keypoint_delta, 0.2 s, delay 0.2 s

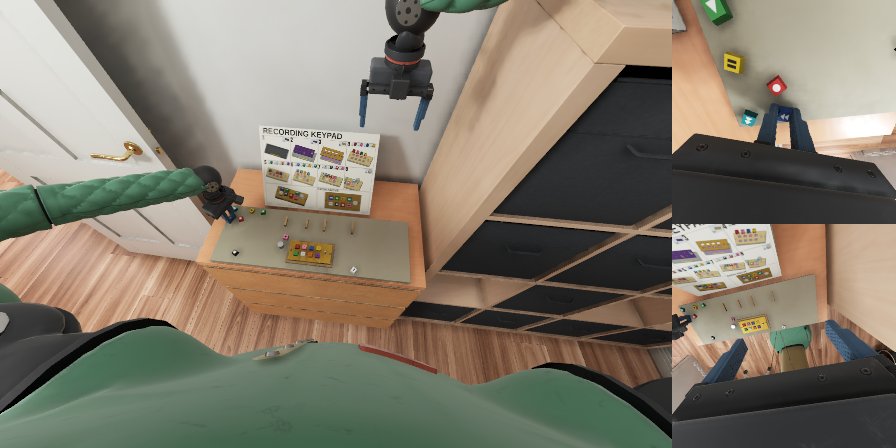R 121 342 494, 0 100 0, 100 0 -10, 110. L -398 775 529, 0 100 0, -45 0 -89, 17. Camera 803, 0 84 54, 100 0 0

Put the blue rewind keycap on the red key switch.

R500500500500500500500500500 L502484500500501504495501496
